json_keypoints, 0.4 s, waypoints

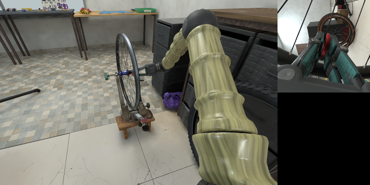R 816 -466 618, 25 96 -8, -37 2 -93, 12. Base. Head -33 36. Camera 124 -49 1039, 68 -44 -59, -54 -84 0
{"arm": {"points": [785.3, -581.7, 627.5, 821.6, -466.3, 633.3, 809.8, -465.6, 603.4]}, "base": [0.0, 0.0, 0.000], "head": [-0.574, 0.626]}

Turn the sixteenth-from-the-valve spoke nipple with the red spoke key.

{"arm": {"points": [772.9, -573.8, 591.6, 818.9, -468.6, 628.7, 811.7, -460.3, 604.8]}, "head": [-0.572, 0.627]}
